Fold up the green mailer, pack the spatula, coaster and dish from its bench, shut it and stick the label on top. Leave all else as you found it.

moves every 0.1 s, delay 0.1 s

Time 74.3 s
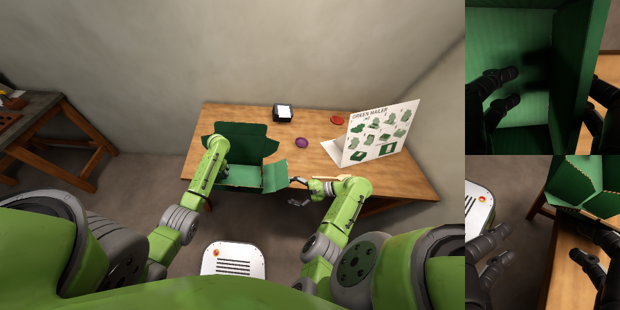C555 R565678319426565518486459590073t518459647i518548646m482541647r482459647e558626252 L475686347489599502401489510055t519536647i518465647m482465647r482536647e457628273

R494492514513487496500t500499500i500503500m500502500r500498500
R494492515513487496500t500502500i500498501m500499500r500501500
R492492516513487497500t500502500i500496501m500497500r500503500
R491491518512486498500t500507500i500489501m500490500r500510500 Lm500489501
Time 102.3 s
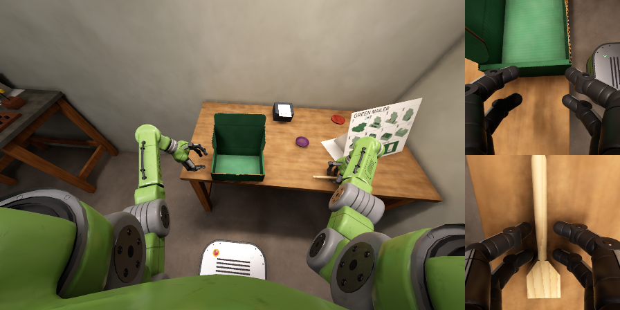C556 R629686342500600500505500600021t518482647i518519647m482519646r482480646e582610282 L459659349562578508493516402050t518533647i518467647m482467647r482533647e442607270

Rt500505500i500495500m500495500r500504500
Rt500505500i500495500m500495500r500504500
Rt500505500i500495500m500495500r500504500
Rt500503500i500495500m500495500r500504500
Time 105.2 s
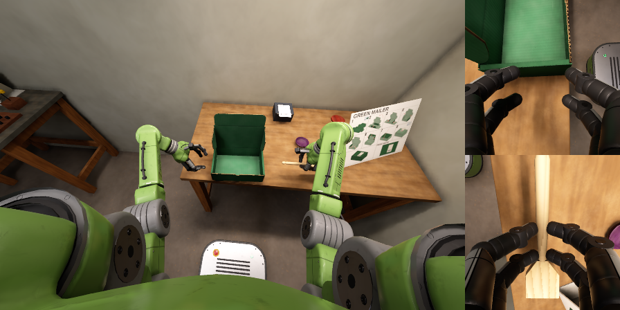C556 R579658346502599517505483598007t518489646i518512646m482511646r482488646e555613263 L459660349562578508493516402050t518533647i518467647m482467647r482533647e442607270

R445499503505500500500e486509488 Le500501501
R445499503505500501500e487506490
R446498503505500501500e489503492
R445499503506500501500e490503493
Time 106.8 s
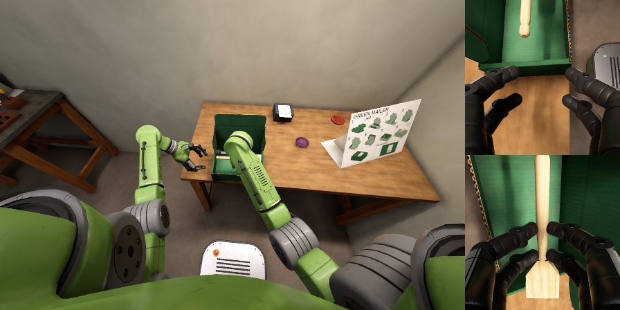C556 R503657351502592540504460591007t518489646i518512646m482511646r482488646e537618259 L459660349562578508493516402050t518533647i518467647m482467647r482533647e443607270

hold
R502499499
L501499499
R502499499
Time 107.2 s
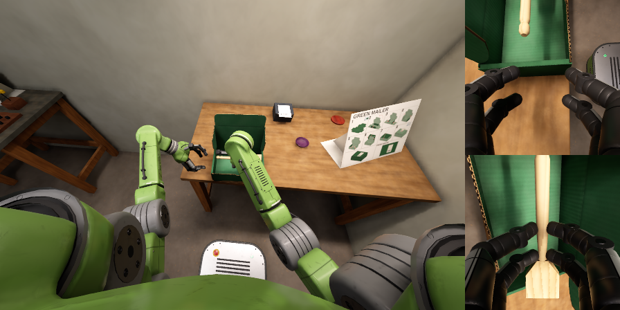C556 R503657351502592540504460591007t518489646i518512646m482511646r482488646e537618259 L459660349562578508493516402050t518533647i518467647m482467647r482533647e443607270

hold
hold
Rt500516493m500479490r500522489
R501507502
R501522509
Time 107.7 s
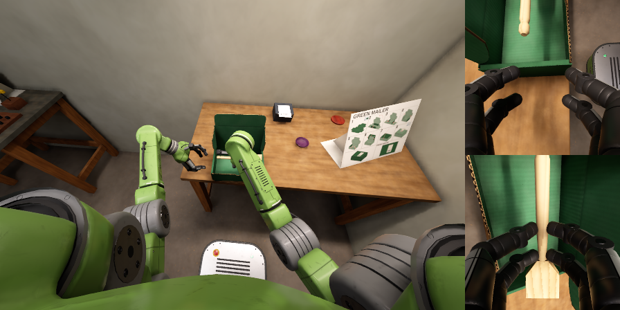C556 R504657351502592540504460591007t518489646i518512646m482511646r482488646e537618259 L459660349562578508493516402050t518533647i518467647m482467647r482533647e442607270

R501532515
R502532520
R502529521
R502528520
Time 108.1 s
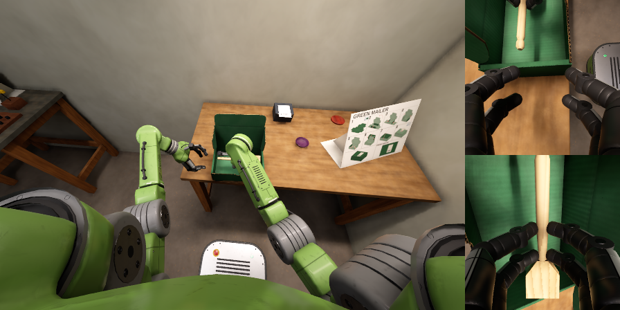C556 R504668357502592540503460592007t518489646i518512646m482511646r482488646e536620263 L459660349562578508493516402050t518533647i518467647m482467647r482533647e443607270

R502527516
R502525512
R501523508
R501519506
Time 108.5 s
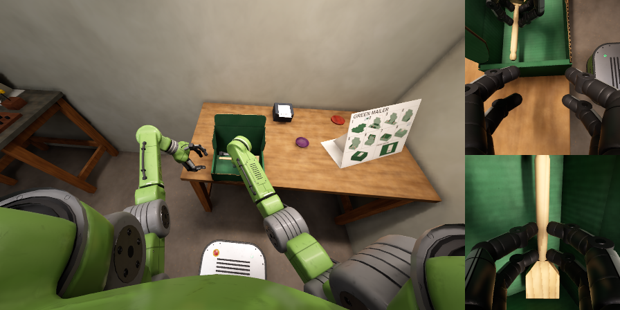C556 R504680364502592540504460592007t518489646i518512646m482511646r482488646e534622269 L459660349562578508493516402050t518533647i518467647m482467647r482533647e443607269

R501513504
R501506501
Rt500514494i500480491m500480491r500519491
Rt500513494i500481491m500481491r500517492
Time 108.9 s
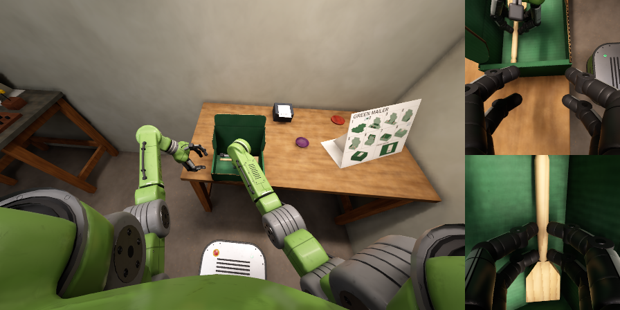C556 R504685367502592540504460592007t518489646i518512646m482512646r482488645e534624271 L459660349562578508493516402050t518533647i518467647m482467647r482533647e443607269

Rt500507497i500490496m500490496r500509496
Rt500501500i500499500m500499500r500501500
Rt500499500i500501500m500501500r500499500
Rt500498500i500501499r500498500
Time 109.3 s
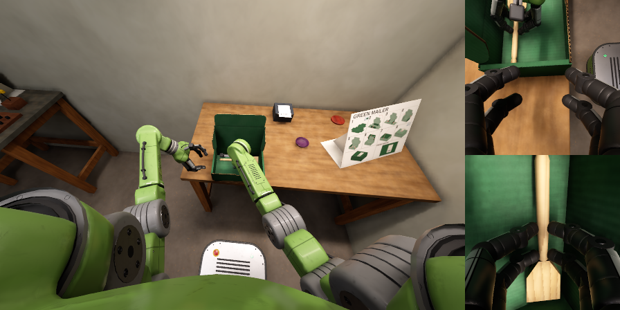C556 R504685367502592540503460591009t518489646i518514647m482513647r482488645e534624271 L459660349562578508493516402050t518533647i518467647m482467647r482533647e443607270

Rt500497500i500501499m500501499r500498500
Rt500497500r500498500
Rt500496500
Rt500496501
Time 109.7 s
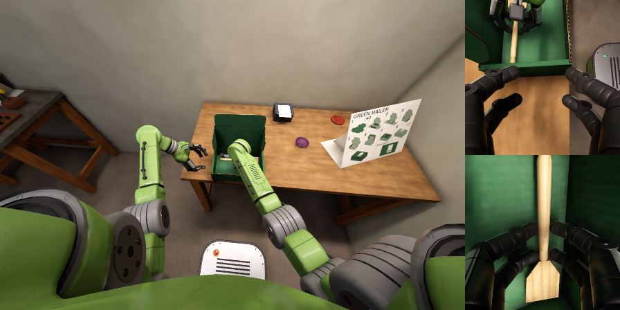C556 R504686367502592540504460591012t518488646i518516647m482515646r482486645e534624270 L459660349562578508493516402050t518533647i518467647m482467647r482533647e443607269

Rt500491501i500503500m500504500r500497500
Rt500491502r500497501
Rt500490502r500497501
Rt500491502r500498501
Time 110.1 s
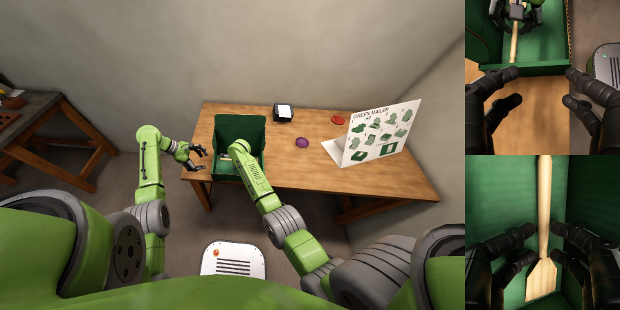C556 R504685367502591540504460591017t518484645i518517646m482517646r482484645e534624270 L459660349562578508493516402050t518533647i518467647m482467647r482533647e443607269

Rt500489502i500503500m500502500r500497500
Rt500489502m500502500r500497500
R501502499500500500500t500487502i500504500m500504500r500496500
Rm500503500
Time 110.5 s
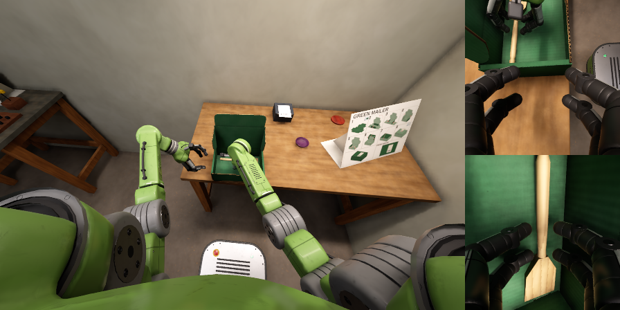C556 R504685367502591541504459591024t518481645i518521646m482520646r482480646e534624271 L459660349562578508493516402050t518533647i518467647m482467647r482533647e443607270

Rt500488503
hold
Rt500492502i500499500m500499500r500501500
Rt500500501i500493498m500493498r500506498
Rt500504499i500489497m500489497r500510497
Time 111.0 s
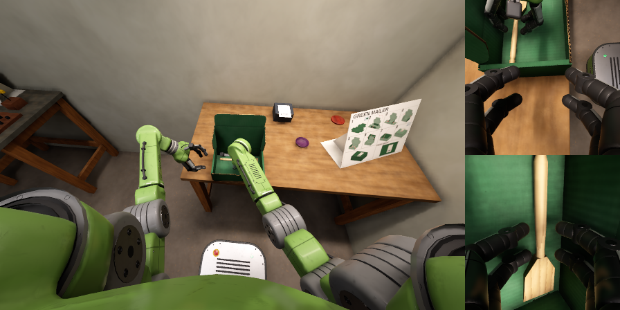C556 R504685367501591541504459591028t518479645i518522646m482522646r482479646e534623271 L459660349562578508493516402050t518533647i518467647m482467647r482533647e443607270

R500495494t500498502i500501501m500502501r500498501 L500490499504501502500t500503500i500498500m500498500r500502500
R500481490t500495503i500505502r500494502 L501472499510503505500
R500467485t500495502i500507502m500507502 L501458498514505508500t500504500i500496500m500495500r500504500
R500462480t500499500 L502453497516506509500t500503500m500496500
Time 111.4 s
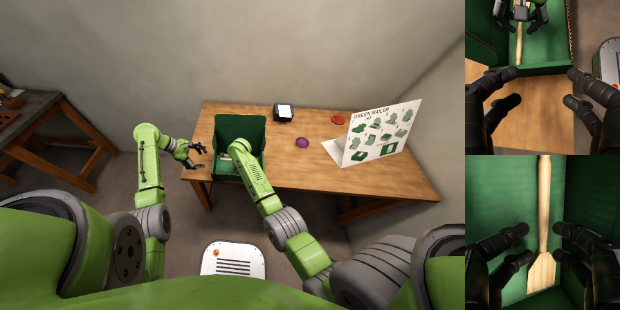C556 R504680364502591540504460591027t518477647i518520647m482521647r482479646e535623268 L459653349558580514490524404054t518535647i518465647m482466647r482534647e444608266

R499461476 L502454497516506508500t500504500i500495500m500495500r500505500
R499461474 L501454498516506508500
R499458476500498498500 L500455499516505508500t500504500i500495500m500496500r500505500
R499453483500494496500 L501456499515505508500t500503500m500497500
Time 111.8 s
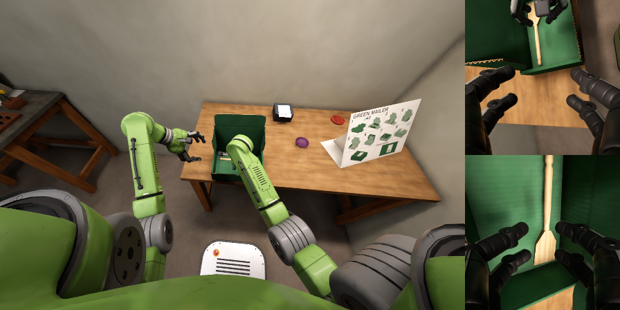C556 R504665355502591541503459591029t518477647i518522647m482522647r482478647e536620262 L459634349550582528478544413062t518539647i518461647m482461647r482539647e445610262

R500447490501489493500 L501455499515506509500t500505500i500496500m500495500r500505500
R500444495501485491500 L501455501515507509500i500496500
R500443498501483490500e492487511 L501458506512507510500t500505500i500496500m500495500r500505500
R500443499501483490500e490490515 L502463513508507511500t500504500i500496500m500496500r500504500
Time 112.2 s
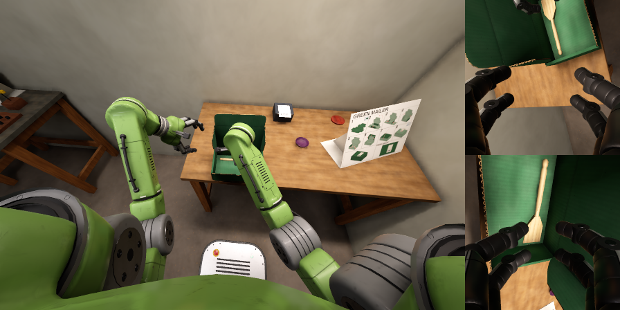C556 R504643351503590543484458589029t518477647i518523647m482522647r482478647e536614260 L459616350542580542465557426072t518544647i518456647m482456647r482544647e446611262

R501443500502483490500 L503470521503508512500t500504500i500495500m500495500r500505500
R502444500502483490500 L503478528498508512500t500504500m500496500r500504500e499484551
R505448499502483490500e491487516 L503484533494507513500t500504500i500495500m500495500r500505500e502478555
R510452498502483490500 L503489537491507513500t500504500
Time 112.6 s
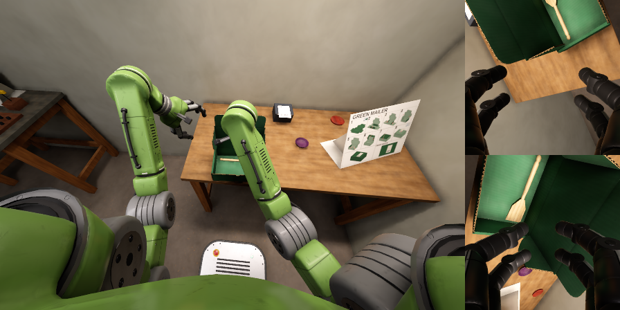C556 R504621351505588547457459581029t518477647i518523647m482522647r482478647e533609265 L459606360533586539447551432082t518549647i518451647m482451647r482549647e445605276

R518460497502483489500e498494512 L504493538489507513500t500504500i500495500m500496500r500504500
R527469496502483489500 L505497537488506513500m500497500r500503500
R537479496502483490500 L505499537489506512500t500503500i500496500m500496500r500504500
R546489494501483490500 L505502537489506512500t500503500
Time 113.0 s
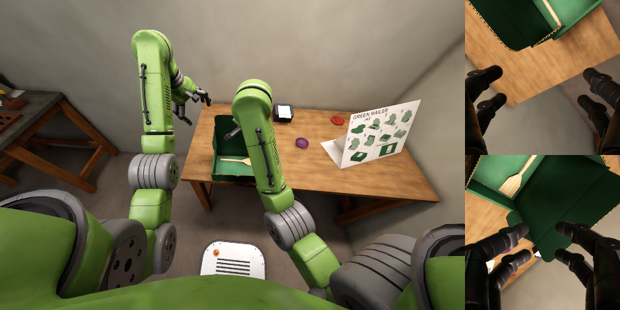C556 R512607350505585552433465565029t518477647i518523647m482522647r482478647e533607269 L460605375519596520433528431091t518553647i518446647m482447647r482553647e448589295

R551494494501483490500 L504507537489505512500t500504500i500496500m500496500r500504500e513467546
R554498494502483490500 L505516536489505512500e514473544
R555500494502483490500 L504529527492504509500
R556502493502483490500 L502543514496502506500
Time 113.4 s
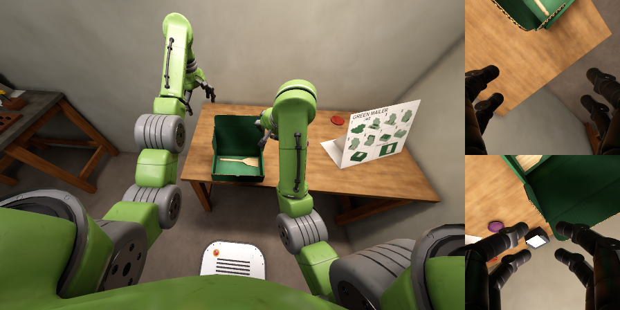C556 R533604349503583555415473545029t518477647i518523647m482522647r482478647e540610266 L461609389504600501425504434099t518557647i518443647m482443647r482557647e453574314

R554506493502484490500 L500540504
R551516493502485490500e518513486 L499523499
R539528494501488492500 L499506498502500500500
R522543496501493495500
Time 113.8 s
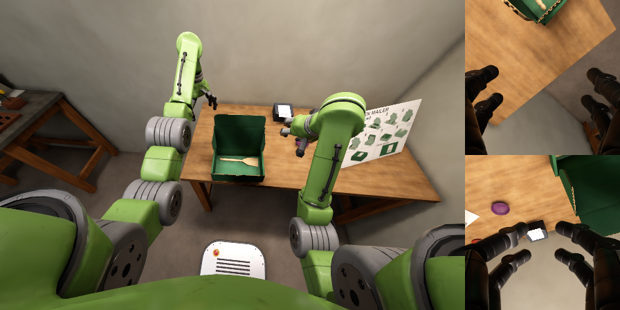C556 R554608347501581558404484524029t518477647i518523647m482522647r482478647e548616262 L461621392501600499424500435099t518558647i518442647m482443647r482557647e455581318

R508541498
R502523500 L499500500
hold
hold
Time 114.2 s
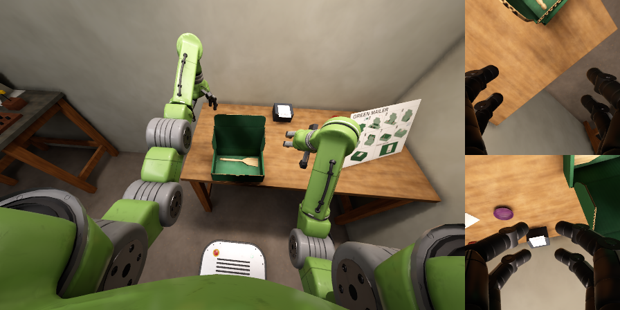C556 R558621347501581559403487520029t518477647i518523647m482522647r482478647e549625255 L461621392501600500424500435099t518558647i518442647m482443647r482557647e455581318

hold
R499499498
hold
L500499498
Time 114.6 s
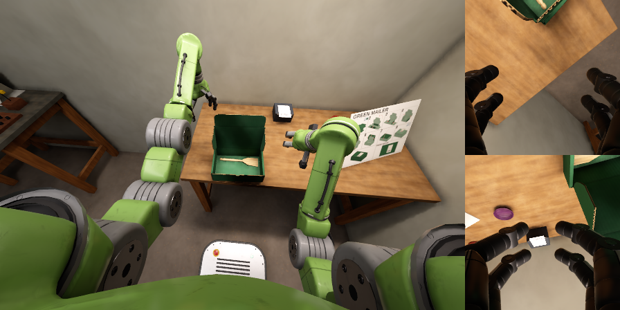C556 R558621346501581559403487520029t518477647i518523647m482522647r482478647e550625255 L461621392501600500424500435099t518558647i518442647m482443647r482557647e455581318

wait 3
B501500499
B505499495
B511496489
B517494483
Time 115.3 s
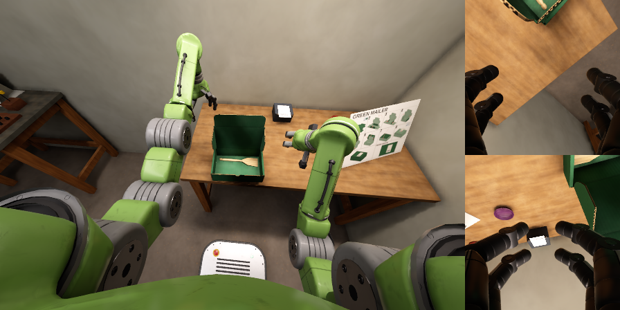C556 R558621347501581559403487520029t518477647i518523647m482522647r482478647e550625256 L461621392501600500424501435099t518558647i518442647m482443647r482557647e455581319

B523492478
B528491473
B534488467
B538487462
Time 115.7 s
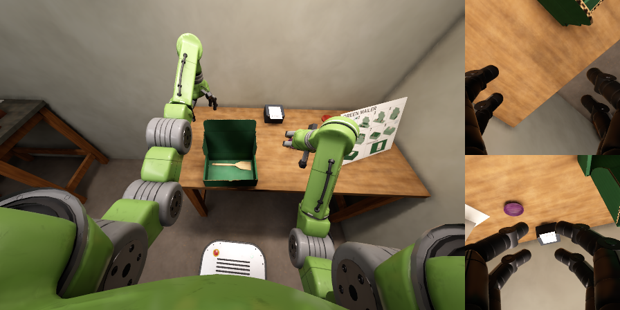C556 R558621347501581559403487520029t518477647i518523647m482522647r482478647e550625256 L461621392501600500424501435099t518558647i518442647m482443647r482557647e455581319

B542485458
B545484455
L501499498 B549482451
B553481448
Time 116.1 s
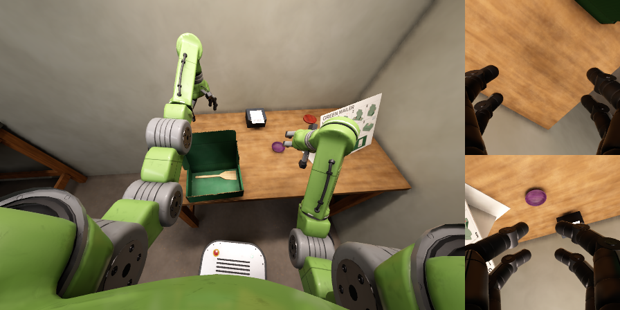C556 R558621347501581559403487520029t518477647i518523647m482522647r482478647e550625256 L461621392501600500424501435099t518558647i518442647m482443647r482557647e455581319

B555480446
B557479444
B557478443
B557478442
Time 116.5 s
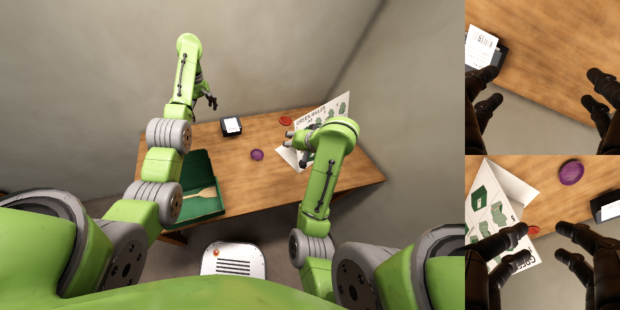C556 R558621347501581559403487520029t518477647i518523647m482522647r482478647e550625255 L461621392501600500424500435099t518558647i518442647m482443647r482557647e455581318

B557478442
B556479443
B556479445
B554480447
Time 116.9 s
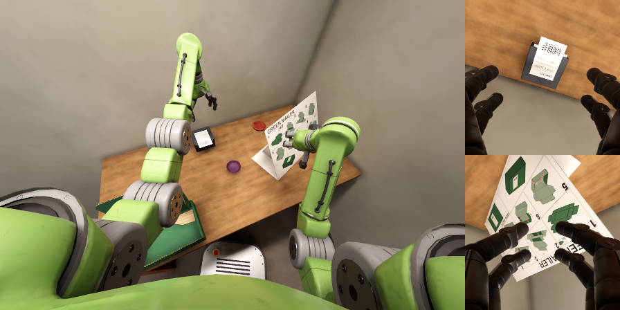C556 R558621346501581559403487520029t518477647i518523647m482522647r482478647e550625255 L461621392501600500424500435099t518558647i518442647m482443647r482557647e455581318

B551482450
B548483452
B544484456
B540485460
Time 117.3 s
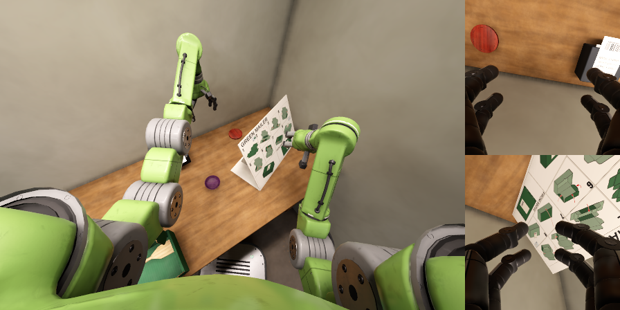C556 R558621346501581559403487520029t518477647i518523647m482522647r482478647e549625254 L461621391501600500424500435099t518558647i518442647m482443647r482557647e454581317

B535487464
B531489469
B526492474
B520494481
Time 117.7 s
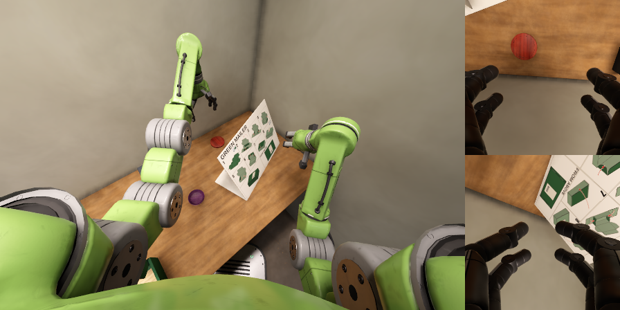C556 R558621346501581559403487520029t518477647i518523647m482522647r482478647e550625255 L461621391501600500424500435099t518558647i518442647m482443647r482557647e456581319

B514495486
B508497492
hold
hold
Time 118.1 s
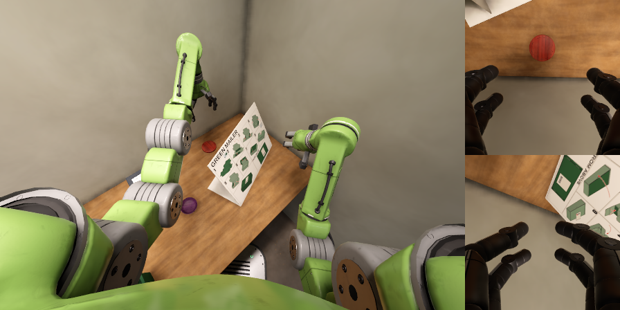C556 R558621346501581559403487520029t518477647i518523647m482522647r482478647e549625254 L461621391501600500424500435099t518558647i518442647m482443647r482557647e454581317

hold
hold
hold
hold
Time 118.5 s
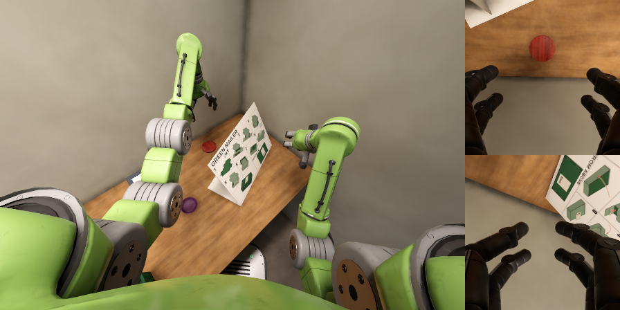C556 R558621347501581559403487520029t518477647i518523647m482522647r482478647e550625256 L461621392501600500424501435099t518558647i518442647m482443647r482557647e455581319

hold
hold
hold
L499516497
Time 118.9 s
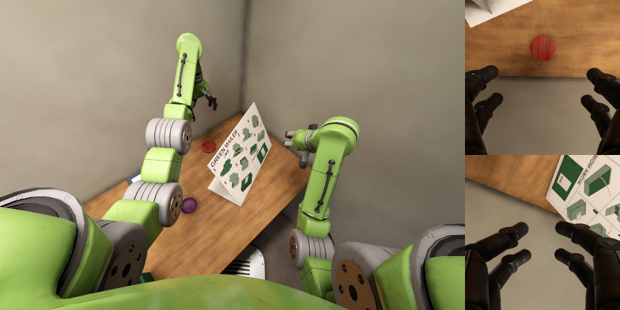C556 R558621346501581559403487520029t518477647i518523647m482522647r482478647e549625255 L461621392501600500424500435099t518558647i518442647m482443647r482557647e454581318

L499535498e500522497
L499546498
L499544499
L499543497
